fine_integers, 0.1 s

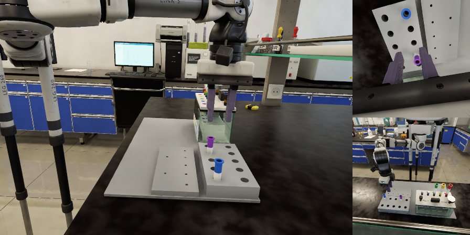R 797 -15 163, 0 0 -100, -95 -30 0, 30. Base. Camera 845 -494 302, -29 91 -30, 95 31 4
79710,-1480,16349,-25297,18596,47,2973,0,0,0

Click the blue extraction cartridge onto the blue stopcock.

80785,-5446,13071,-25296,18600,6,2973,5,0,-1
